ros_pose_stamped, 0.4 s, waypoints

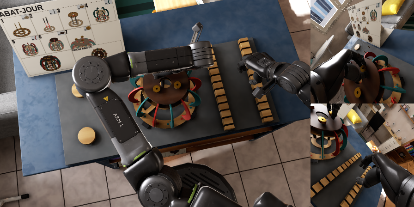R 491 155 210, 0 0 -100, 47 88 0, 36, tips 15 22 124, 23 72 125, 6 72 125, -10 40 66, -21 39 60. L 364 414 207, 1 0 -100, 34 -94 0, 21, tips 15 -29 125, 24 -65 126, 6 -65 125, -10 -40 66, -21 -39 60. Base. Camera 21 234 1165, 22 14 -96, 51 -86 -1
right_pose: {position: {x: 0.4915, y: 0.1546, z: 0.2104}, orientation: {x: -0.240, y: -0.971, z: 0.001, w: 0.002}}
right_gripper: {position: 0.0357}
right_thumb: {thumb_x: 0.0148, thumb_y: 0.0215, thumb_z: 0.1242}
right_index: {index_x: 0.0235, index_y: 0.0723, index_z: 0.1251}
right_middle: {middle_x: 0.0064, middle_y: 0.0721, middle_z: 0.1248}
right_ring: {ring_x: -0.0101, ring_y: 0.0403, ring_z: 0.0661}
right_little: {little_x: -0.0212, little_y: 0.0390, little_z: 0.0597}
left_pose: {position: {x: 0.3639, y: 0.4143, z: 0.2071}, orientation: {x: 0.985, y: 0.172, z: 0.006, w: 0.001}}
left_gripper: {position: 0.0209}
left_thumb: {thumb_x: 0.0147, thumb_y: -0.0291, thumb_z: 0.1250}
left_index: {index_x: 0.0240, index_y: -0.0646, index_z: 0.1257}
left_middle: {middle_x: 0.0060, middle_y: -0.0653, middle_z: 0.1254}
left_ring: {ring_x: -0.0100, ring_y: -0.0399, ring_z: 0.0657}
left_little: {little_x: -0.0210, little_y: -0.0391, little_z: 0.0599}
base: {forward: 0.0000, left: 0.0000, turn_left: 0.000}

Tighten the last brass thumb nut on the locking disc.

right_pose: {position: {x: 0.4911, y: 0.1550, z: 0.2106}, orientation: {x: -0.240, y: -0.971, z: 0.001, w: 0.002}}
right_gripper: {position: 0.0359}
right_thumb: {thumb_x: 0.0150, thumb_y: 0.0216, thumb_z: 0.1249}
right_index: {index_x: 0.0235, index_y: 0.0727, index_z: 0.1258}
right_middle: {middle_x: 0.0065, middle_y: 0.0728, middle_z: 0.1248}
right_ring: {ring_x: -0.0101, ring_y: 0.0405, ring_z: 0.0660}
right_little: {little_x: -0.0210, little_y: 0.0390, little_z: 0.0598}
left_pose: {position: {x: 0.3630, y: 0.4144, z: 0.2077}, orientation: {x: 0.960, y: 0.281, z: -0.001, w: -0.003}}
left_gripper: {position: 0.0033}
left_thumb: {thumb_x: 0.0152, thumb_y: -0.0339, thumb_z: 0.1238}
left_index: {index_x: 0.0237, index_y: -0.0611, index_z: 0.1253}
left_middle: {middle_x: 0.0060, middle_y: -0.0605, middle_z: 0.1253}
left_ring: {ring_x: -0.0101, ring_y: -0.0398, ring_z: 0.0649}
left_little: {little_x: -0.0214, little_y: -0.0384, little_z: 0.0593}
